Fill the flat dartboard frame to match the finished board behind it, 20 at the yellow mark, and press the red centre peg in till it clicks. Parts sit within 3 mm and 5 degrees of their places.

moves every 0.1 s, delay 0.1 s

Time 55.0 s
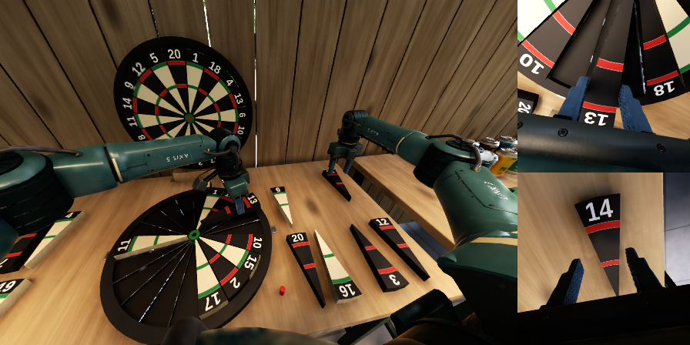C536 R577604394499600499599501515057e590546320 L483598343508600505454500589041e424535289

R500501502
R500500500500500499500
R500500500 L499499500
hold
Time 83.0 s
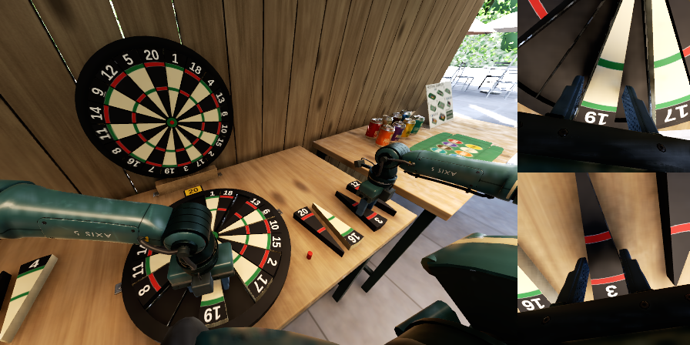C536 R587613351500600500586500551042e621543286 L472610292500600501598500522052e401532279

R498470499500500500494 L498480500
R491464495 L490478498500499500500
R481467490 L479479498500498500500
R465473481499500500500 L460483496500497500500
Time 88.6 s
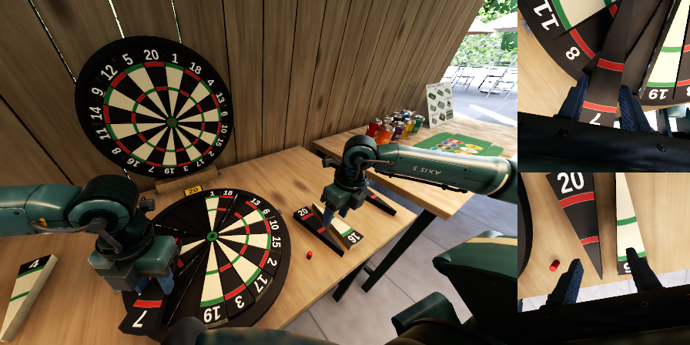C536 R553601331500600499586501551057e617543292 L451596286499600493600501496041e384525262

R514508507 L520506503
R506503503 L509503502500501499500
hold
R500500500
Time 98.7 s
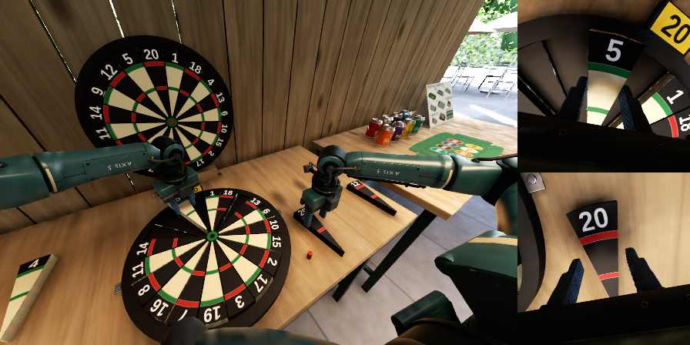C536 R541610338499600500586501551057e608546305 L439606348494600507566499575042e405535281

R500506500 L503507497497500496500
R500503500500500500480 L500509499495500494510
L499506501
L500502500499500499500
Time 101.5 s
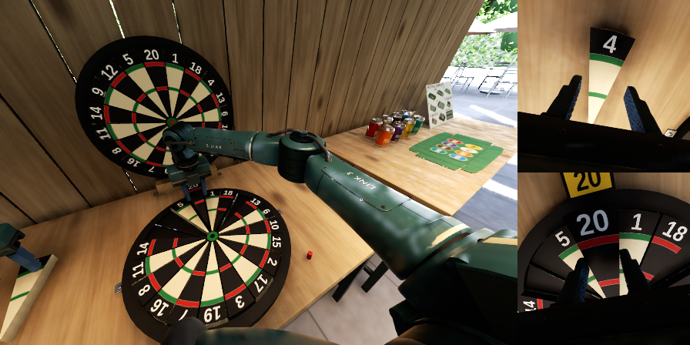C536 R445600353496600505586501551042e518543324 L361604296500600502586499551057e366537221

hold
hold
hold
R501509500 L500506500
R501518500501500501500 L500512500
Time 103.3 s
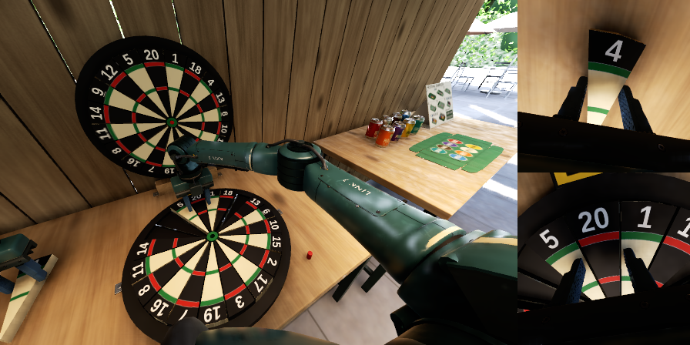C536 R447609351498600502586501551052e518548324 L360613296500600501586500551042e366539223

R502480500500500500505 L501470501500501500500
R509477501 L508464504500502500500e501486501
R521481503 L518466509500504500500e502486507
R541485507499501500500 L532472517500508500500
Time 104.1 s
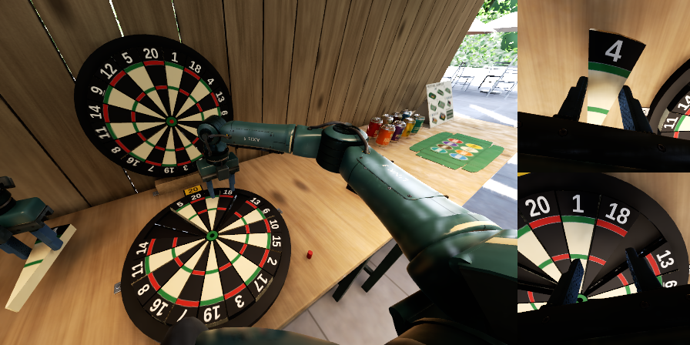C536 R471597355498600502586501550057e544542330 L379592306500600502593499537042e368531230

R570500510 L553499528501512499500
R569500510499500499500 L553500528501512500500e517492538
R569500510499501499500 L553500528502512500500
R569501510 L553500528502511500500
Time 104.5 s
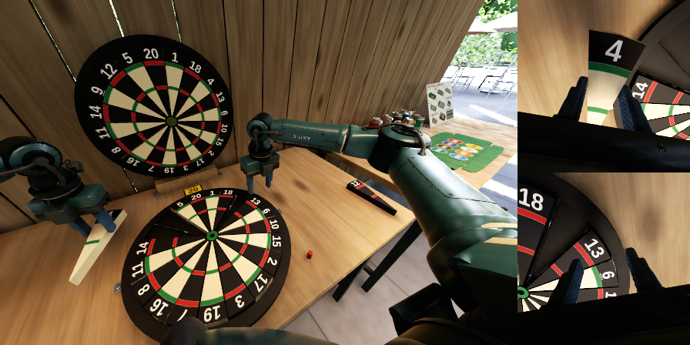C536 R501597360498600501587501549057e571543328 L403592318501600503598498519042e374529247

R569501510 L553500528501511499500
R568500510 L553500528501512499500
R568500510499501499500 L553500528502512500500
R569500510 L552500528502512500500
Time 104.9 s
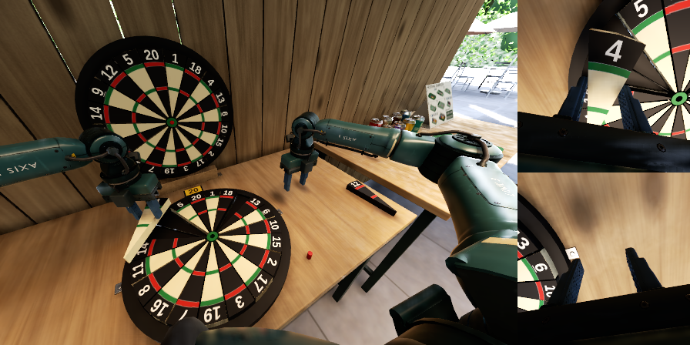C536 R531597364498600501587501549057e593543318 L427593330502600504600498501042e386529265

R569500510 L553500528502512500500
R569501510e525497477 L553500528502512500500
R568502510499501500500e521496481 L552501528502511500500
R568505510 L553505528502511500500
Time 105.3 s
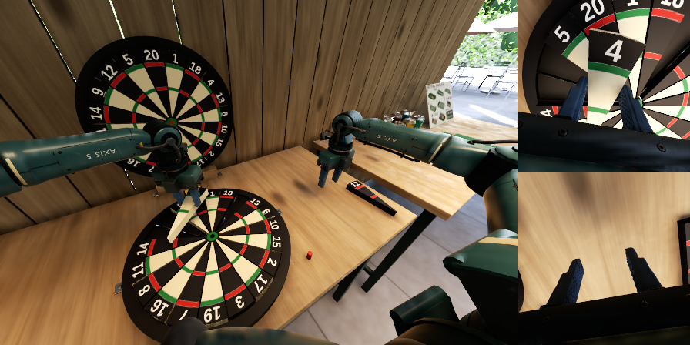C536 R562598369498600500588501548057e606543307 L450593343503600506599498483042e403531280

R565510509500501499500 L551509527502512500500
R559513508 L545510524502511500500
R548513507 L537510519502509501500
R533510505 L525509513502506501500
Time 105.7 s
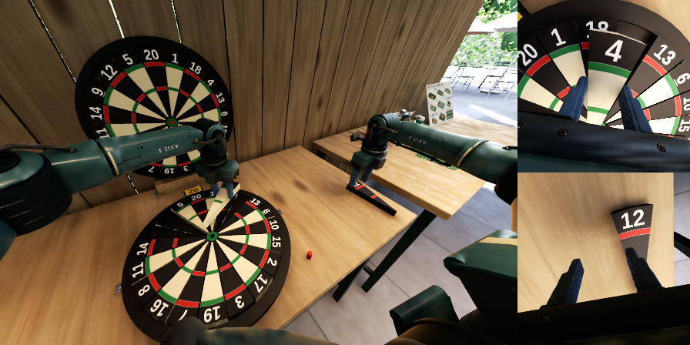C536 R590601374499600500589501547057e611543301 L472596354504600507594499466042e426536289

R519507503 L514506508501504500500
R508503501 L505503504
hold
hold
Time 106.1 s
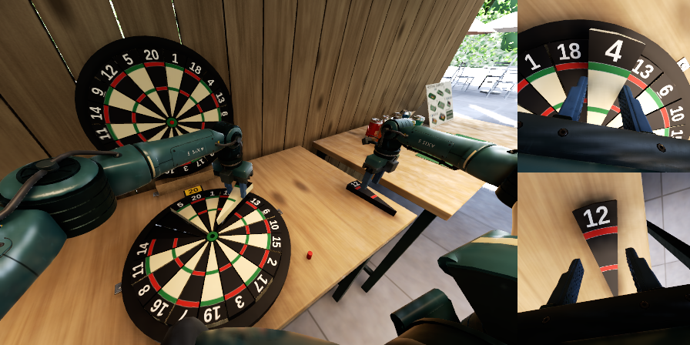C536 R600604375499600500588501547057e611544301 L480599358504600508592500460042e437539291

hold
R500507500 L499509500
R500513500 L499519499501500500500
R500515501 L499519497
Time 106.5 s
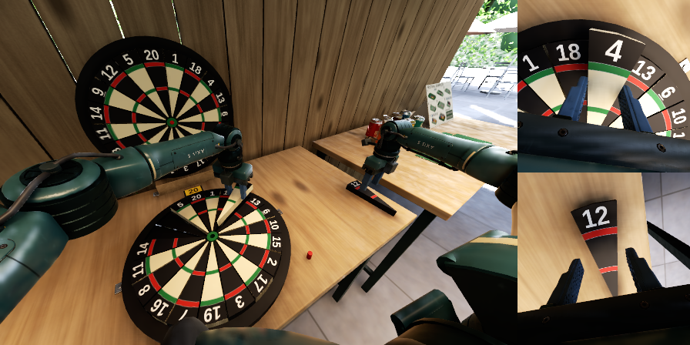C535 R600606375499600500589501547057e611544301 L480602358504600509592500460042e437539291

R500514500 L497513494
R500512500 L497507493
R500509500 L497504493498499500500
R500505500 L498504496496499501500
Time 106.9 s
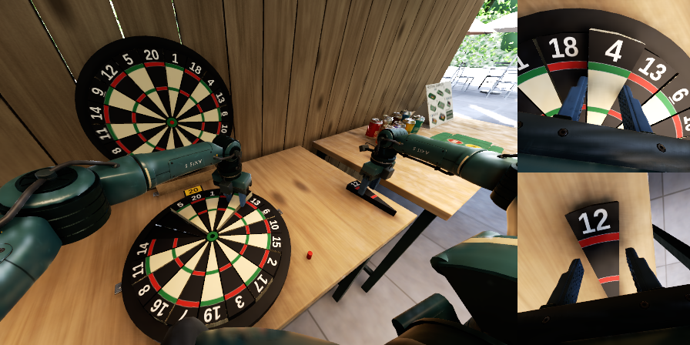C536 R600612375499600500588501547057e611546301 L479607356504600509592500460042e433542291

R500503499500501500480 L500505499496500502510
R500502500
L500501500499500501500
hold
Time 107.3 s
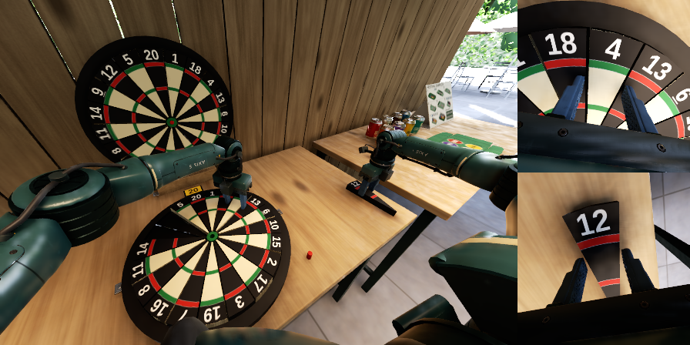C536 R600614375499600500589501546043e611546302 L479608355502600505592500461052e436543291

hold
hold
R500497500500500500494 L500499500
R500484500 L500490500
R498469500 L499480500500500500505
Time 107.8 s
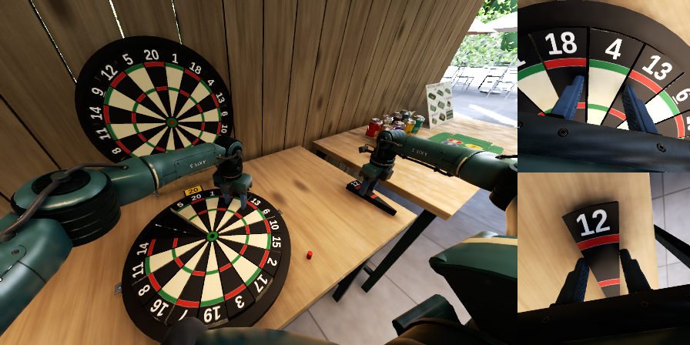C536 R600612375499600500589501546042e611546301 L479608355501600504592500461052e436543291

R490464498500498500500 L494477494500499500500
R479467495500497500500 L488481485500497500500
R462473492500496500500 L478485472500493499500e456480491
R447479489500494501500 L470488462499491499500
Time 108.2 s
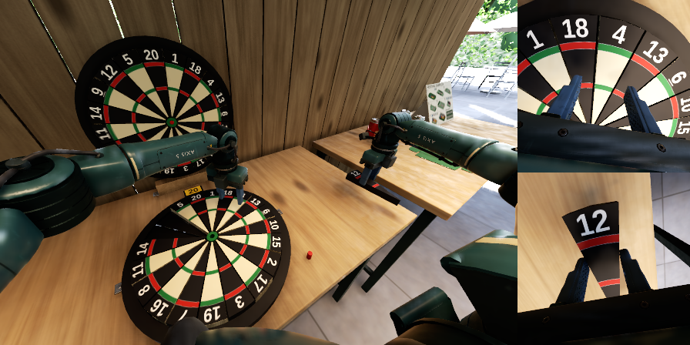C536 R593598374499600501588501548042e612543300 L475599350501600505593500464057e430537290

R439487487500493501500 L464493456499490500500
R437495487500493501500 L463497454499490500500
R436499487499493501500 L463499453499490500500
R436500487500493501500e484495518 L464500453499490500500e474496484
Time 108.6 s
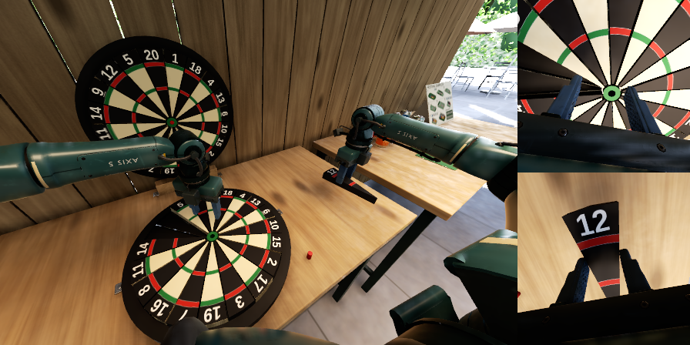C536 R567593368498600501582501557042e609543303 L459596331501600504598500478057e406530281

R437500487500492501500 L464500453498490500500e458493465
R437500486500492502500 L462500452499490499500e457495459
R436500486500493501500 L462501453499490499500e460497456
R436499487501493501500 L463501454499490500500
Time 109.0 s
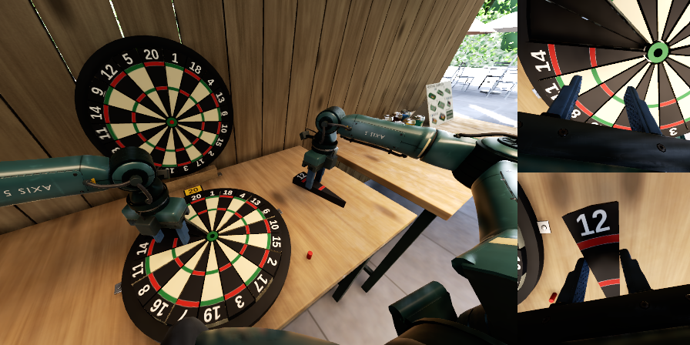C536 R539593361497600500575502566042e601541312 L443596311501600504600499493057e387527265

R436500487501493501500 L463500453499490500500
R436500486501493501500 L463500453499490500500
R436500486500493501500 L463500453499490500500
R437500486500493501500 L463501454498490501500
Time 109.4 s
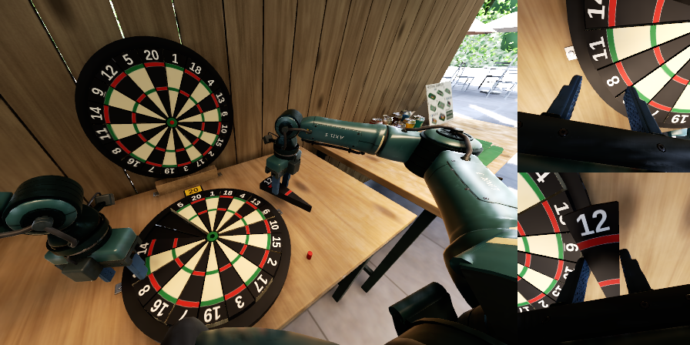C536 R511593355496600501567502574042e584542323 L427596290501600503600499508057e372528243

R437500486501493501500 L463500454498491501500
R437499487501493501500e448496511 L462500453499491500500
R436499486501493501500 L462500453499490500500
R437499486501493501500 L463501454499490500500
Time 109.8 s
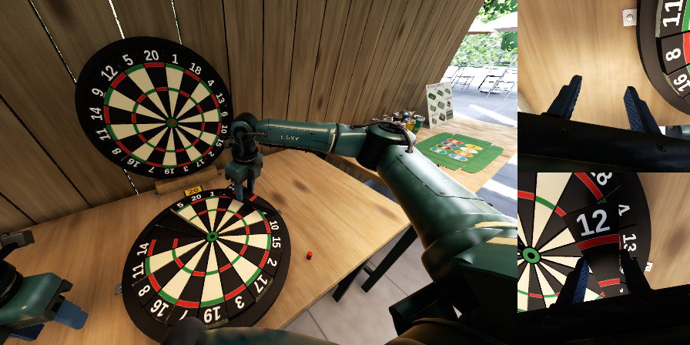C536 R483594349495600501559502581042e562542330 L411597269501600503597499523057e365535212

R438501487501493502500 L463501454499490501500e519532425
R437502487501493502500 L463502453499490501500e528535430
R437505487501492501500 L463506453499490500500
R439509487502492501500 L463511454499490500500
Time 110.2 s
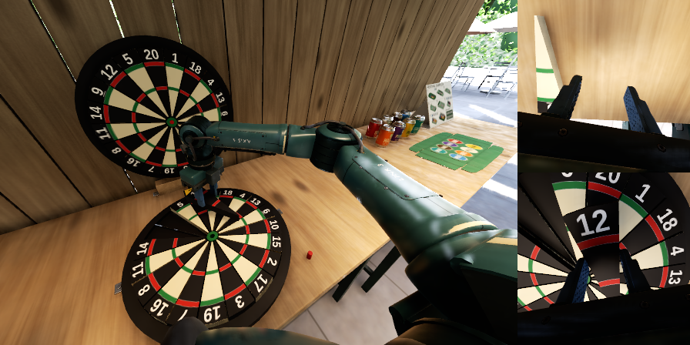C536 R455594342493600501550503587042e536541329 L395597249500600502593499538057e373548179

R447512489502494501500 L467515459498491501500
R456512491501495501500 L473515467498493501500
R470510495501496501500 L481512478499495501500e521508480
R483506498501497501500 L489508487500496501500
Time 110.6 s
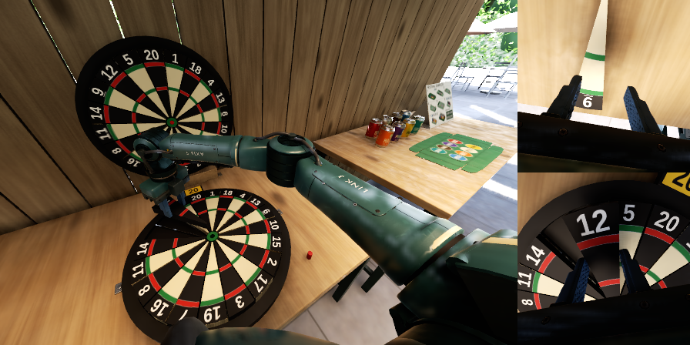C536 R433599337493600501541502591042e512544321 L382603233500600501587499549057e389556159

R493503500 L495504494
hold
R500500500
hold
R501501500 L500501500
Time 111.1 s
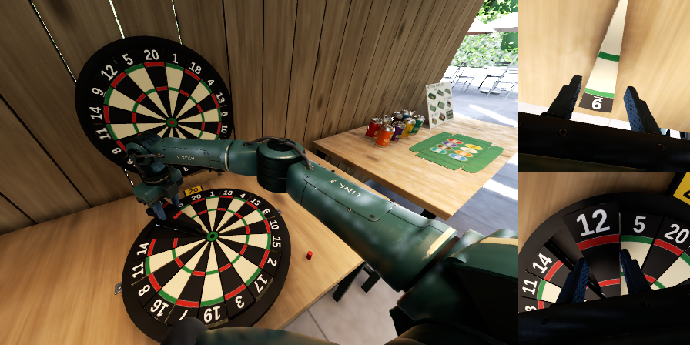C536 R430600336492600502540502592042e508544318 L380605231499600501586500551057e393557156

R501509501 L500506500
R502517501501500501500 L500512500
R503516499 L500514500
R506512497500500500500 L500514500
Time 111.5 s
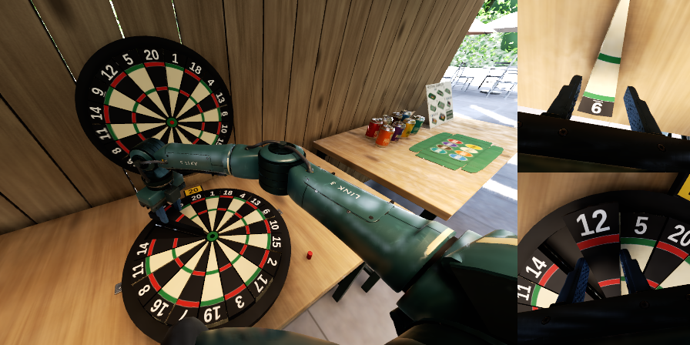C536 R431605337491600502540501592042e509546318 L380608231499600501586500551057e393557156

R507508497 L500511500
R507505497499500498500 L500509500
R504504499498500496500 L500506500e500503502
R501504500498500496510 L500503500500500500480
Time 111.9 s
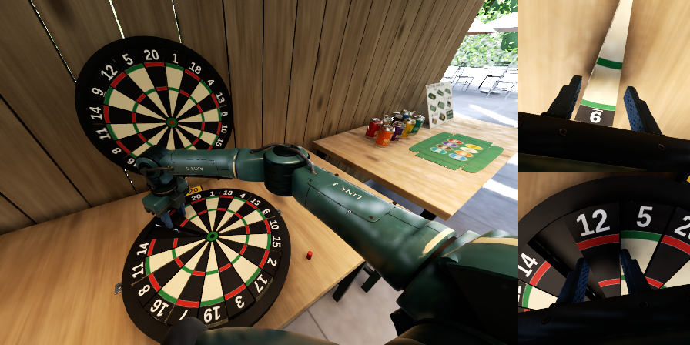C536 R433608335493600501540502592042e511548320 L380613231499600501586500551057e393556156

R500503500499500497500
R500501500
hold
hold
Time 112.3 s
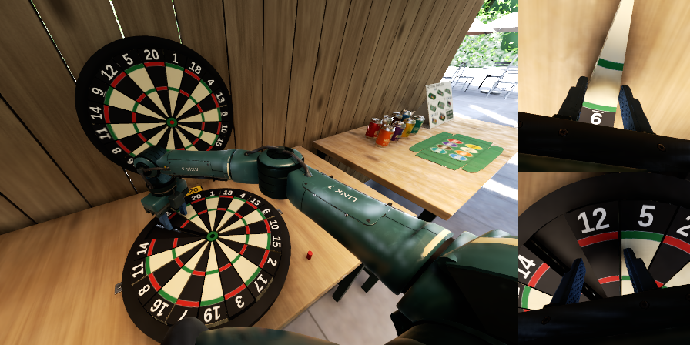C536 R433609335497600500540502592052e508549318 L380613231499600501586500551042e393557156

hold
R500499500 L500498500500500499494
R500490500 L500484500
R501480499500499500478 L500470502500501500500
R509477497500495500500 L504465509500507501500e489499511
R520481495500489500500 L510467520500515501500e478496522
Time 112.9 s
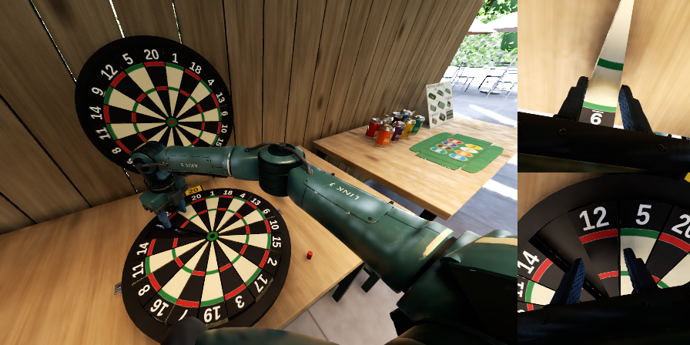C536 R434605335497600500539501592049e509546319 L380606231500600501586499550042e392556156

R537486492500479500500 L518472538500525501500e463486538
R551490488500472499500 L525479552499533501500e453477556
R559494486500469499500 L529488558499537501500e454467568
R562497484500468499500 L529495561500539501500
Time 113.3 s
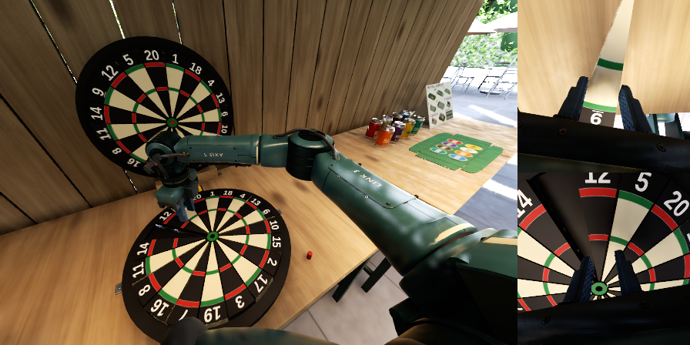C536 R449598332497600500511500599030e526543327 L388595246498600501599502517042e377552172

R563499484500468498500 L531500563500539501500
R562500484500468498500 L531500563500539501500
R563501484499467498500 L531501562499539501500e497472583
R564501484499467499500 L530501563499539501500e508475581
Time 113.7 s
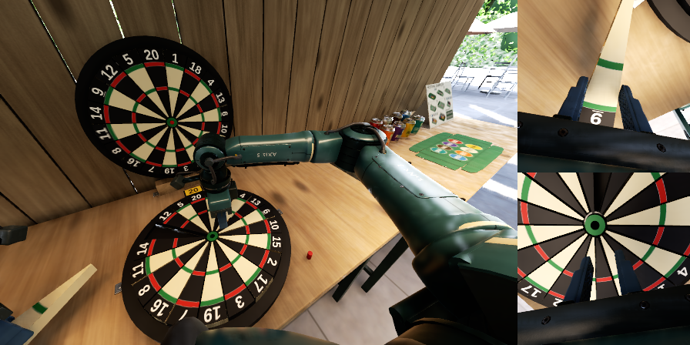C536 R476597325497600501464498593030e552542331 L401593273496600500591504459042e365536208

R563501484499467499500 L530501564500539501500
R562503485500468499500 L530503562499538501500
R562506485500468499500 L529506562499539502500
R561511485499468498500 L529509561499538501500
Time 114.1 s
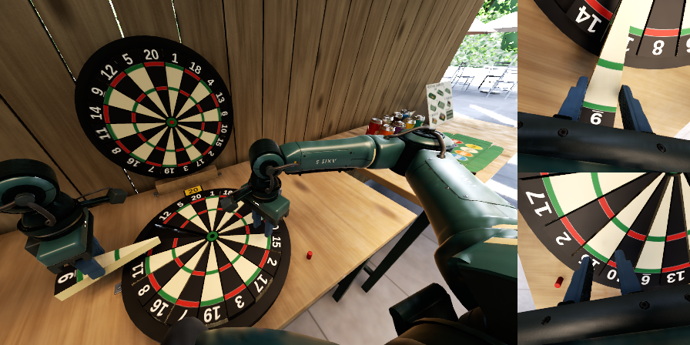C536 R504597319498600500424498565030e580543325 L415593300494600500553503415042e372528242

R555514486499470498500e550501466 L526511555499535501500
R544515489499475499500 L520511545499530501500
R530511493500482499500 L513508531499522501500
R518508496500489499500 L507506519500513501500
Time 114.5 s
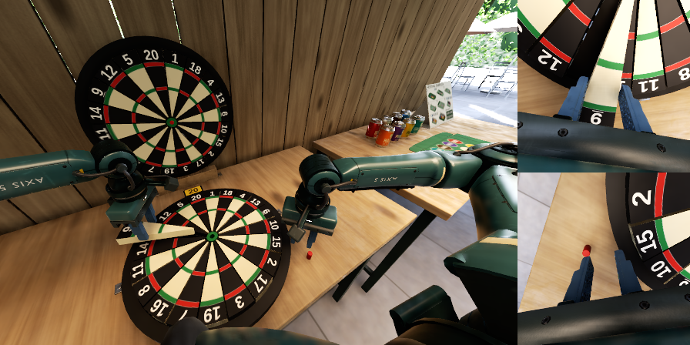C536 R527603313499600500404499526030e603544310 L426597323492600501503501400042e385530264

R508504498 L501503509500506500500
R502502499500499500500 L499501503
hold
L500500500501500500500
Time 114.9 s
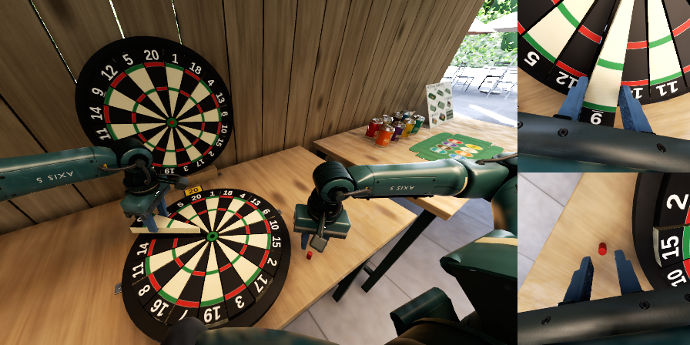C536 R532605312500600500401500516030e607544306 L428599328492600501490500400042e389532268

hold
hold
R501506501 L500510500
R502512501 L502520499
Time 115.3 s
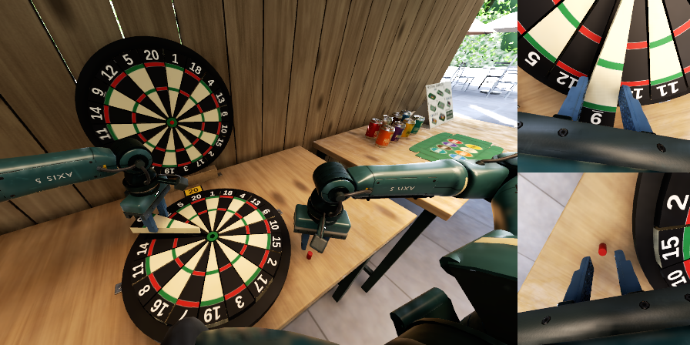C536 R532605312500600500401500516030e607544306 L428599328492600502490501400042e388532268

R502513501 L504520499
R501512500 L506512500e505501505
R501511500 L508507499500499500500e505501505
R500511500 L508504499500499499500e503502503
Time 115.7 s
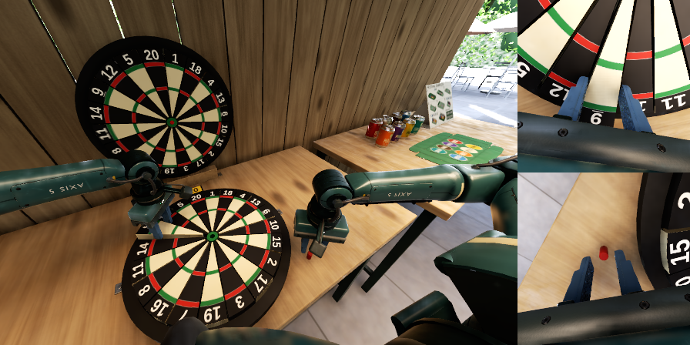C536 R532610312500600500401500517030e607546306 L430606328492600502490501400042e389534270

R500507500 L504505499499500496500
R500504500500500500470 L500504501499500495510
L499503501500500497500
hold
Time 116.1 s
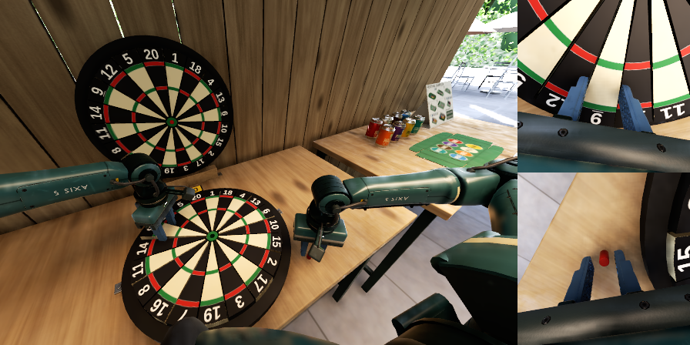C536 R532613312500600500401500517029e607547306 L432608328495600501491500400042e389536270

hold
hold
hold
R500497500 L500499499
R499484500 L500490499
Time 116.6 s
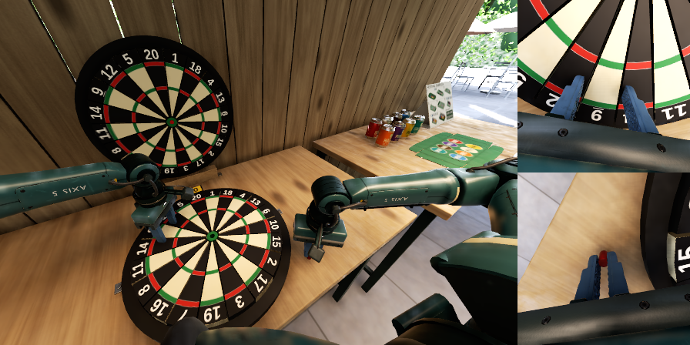C536 R532613312500600500401500517011e607547306 L432608328497600501491501400052e389536269

R498470500500499500500 L499480499
R491464502500494500500 L494477494
R480466503500488500500e482487519 L486480486
R463472506500479500500e464487532 L473485475500500499500
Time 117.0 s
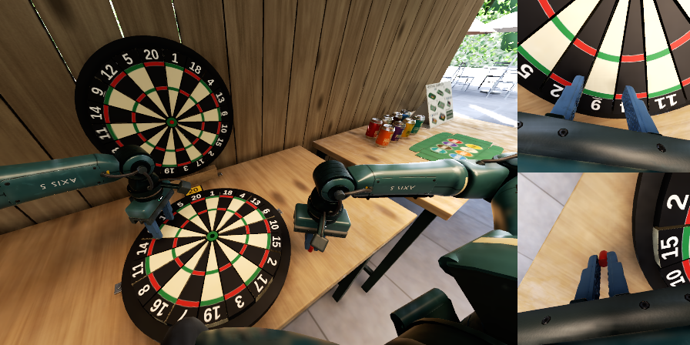C535 R531603313499600500401499513011e606544307 L431601327496600501491501400052e387533268

R450479508500471500500e450490539 L462489465e484495480
R442488508499467500500e441494538 L456494459499500499500e468499450
R441495509500466500500e439497531 L455498456
R440499509500466500500e438498524 L455497456500500499500
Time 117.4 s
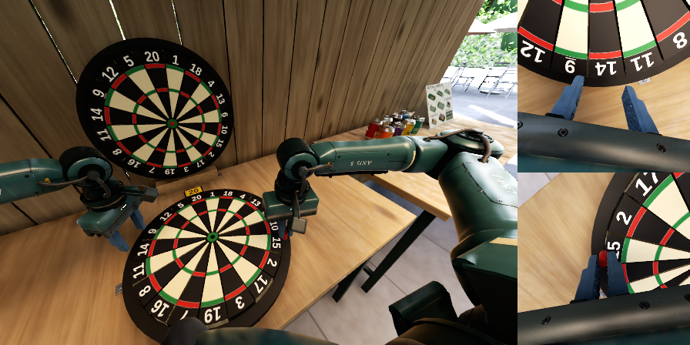C536 R511594315500600499404500473011e586540322 L416597313497600501491501400052e376530251

R440502509500466501500 L456495457499500499500
R440507509500466501500 L456493457e485506441
R442512509500467501500 L457490458499500499500e491504444
R449515508501470501500 L462491462
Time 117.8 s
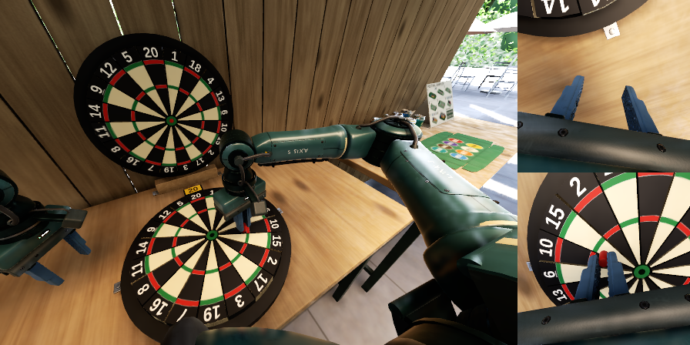C536 R485593319501600498430499429011e559539330 L396594294499600501491501400052e366533225

R459516507501474501500 L469493470
R472512506500481501500 L478495480499500500500
R483508504500488501500 L487497488
R493504502 L495498495
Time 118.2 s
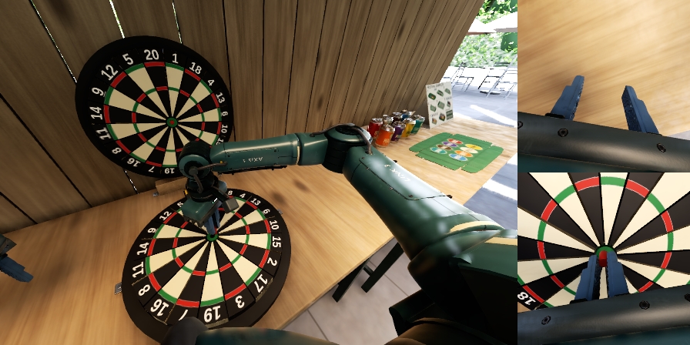C535 R466600321500600498463498407011e541543330 L383591280500600500491500400052e366537207

R499502501
L500500500
hold
R500501500501500499500
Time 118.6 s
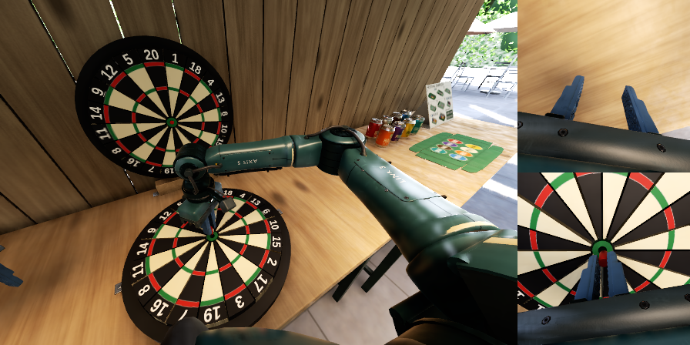C536 R464601322500600498467498406011e539543330 L381591279500600500491500400052e366537205

R500504501508500497500
R500507502514500496500
R499506500517500495500
R499504498516500495500
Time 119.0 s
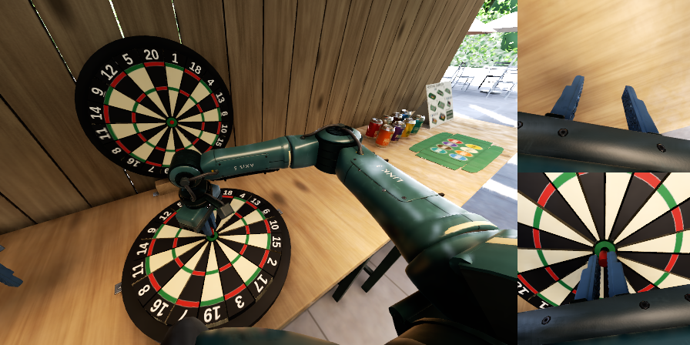C536 R464602322502600506467507406011e537542329 L381591279500600500491500400052e366537205

R499503499509500496500
R500504500503500498500
R500503499
R500502497499500501500
